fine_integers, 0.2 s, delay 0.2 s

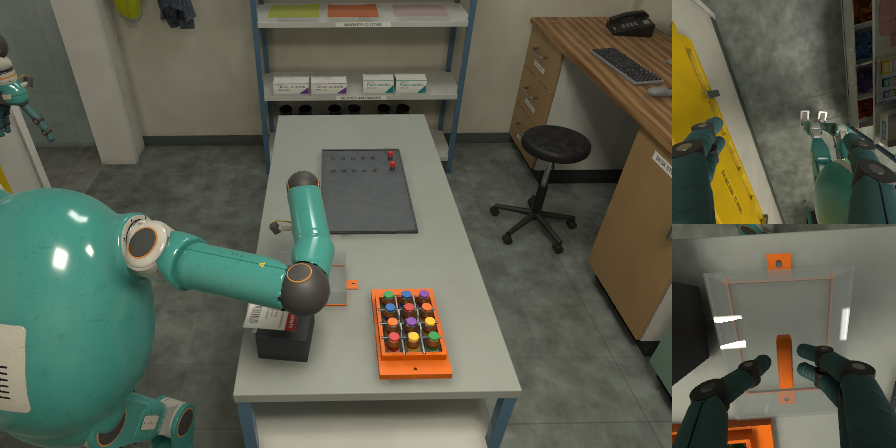R 281 -466 921, 3 1 -100, 96 27 3, 28, tips 0 -23 145, 12 22 146, -12 22 147. L 376 355 1126, 0 0 -100, 0 -100 0, 126, tips 0 75 145, 12 -74 147, -12 -74 147. Base. Camera -618 -786 1772, 77 21 -61, 26 -96 0
28075,-46644,92118,18897,24839,362,2772,0,-2281,14540,1151,2202,14642,-1152,2201,14653,37566,35478,112574,31403,28,6,12610,0,7512,14545,1151,-7407,14654,-1152,-7407,14654,0,0,0

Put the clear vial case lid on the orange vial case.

28059,-46650,92069,18897,24836,368,1853,0,-1778,14538,1151,1702,14642,-1152,1701,14653,37558,35479,112569,31402,28,2,12610,0,7512,14545,1152,-7407,14654,-1151,-7407,14654,12,0,1
